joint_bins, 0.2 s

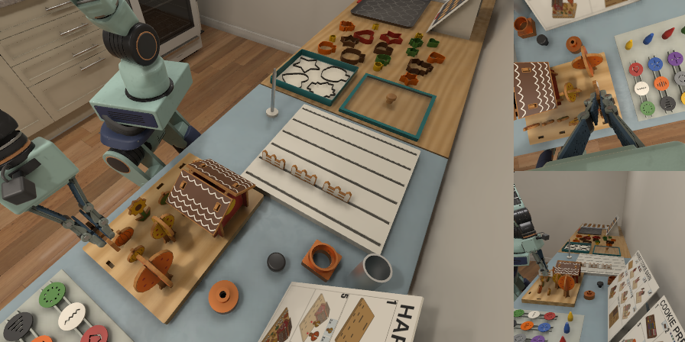R joints 105 22 30 103 8 46 -61, 191 -495 165, 32 -13 -94, -38 -93 0, 6. Torso joints 335. Base. Camera 512 -628 609, -12 60 -79, 98 21 0

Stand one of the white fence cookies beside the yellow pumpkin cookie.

138 138 130 129 124 121 120 13 128 128 128 128
